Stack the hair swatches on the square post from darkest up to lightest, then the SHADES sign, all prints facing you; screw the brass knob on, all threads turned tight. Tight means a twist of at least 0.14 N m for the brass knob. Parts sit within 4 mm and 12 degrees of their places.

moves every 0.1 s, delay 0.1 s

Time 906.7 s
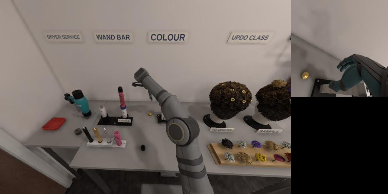C535 R512599387512599490563500578041t512513605i517567606m503566605e529570302

R489578510510532509500
R492573507508524507500
R495560504506516504500
R498546502
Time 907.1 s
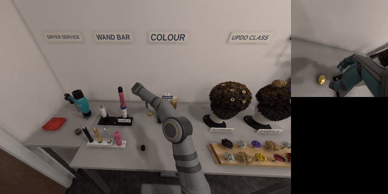C535 R508622391501600498585500553041t512513605i517567606m503566605e527576307

R499529500
R500517500
hold
hold
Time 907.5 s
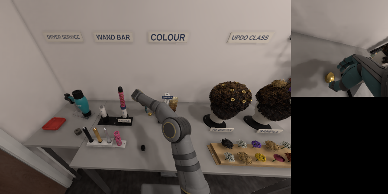C535 R507632391500600500587500549041t512513605i517567606m503566605e527578309

hold
hold
R501499500
hold
hold
R501498499
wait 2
